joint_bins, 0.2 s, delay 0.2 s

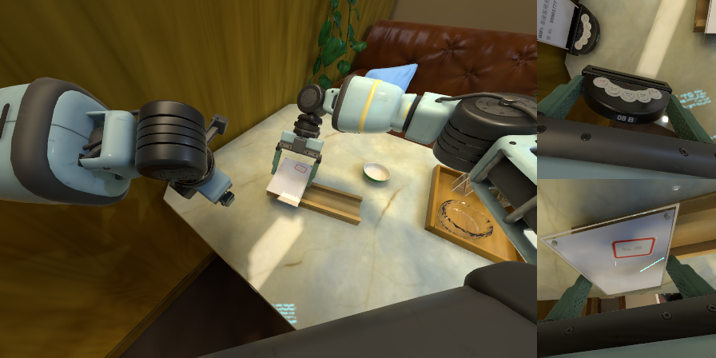R joints 126 29 -102 68 127 -88 -110, 559 -153 62, -41 33 -85, -58 -81 -4, 98. L joints 132 25 -91 119 70 -93 46, 501 65 142, 46 4 -89, -64 -67 -37, 107. Torso joints 294. Base. Head -12 49. Camera 225 -16 452, 65 -13 -75, -20 -98 0

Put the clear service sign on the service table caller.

134 124 138 136 121 151 147 204 128 128 128 128 128 128 128 224 128 128 128 128 128 128
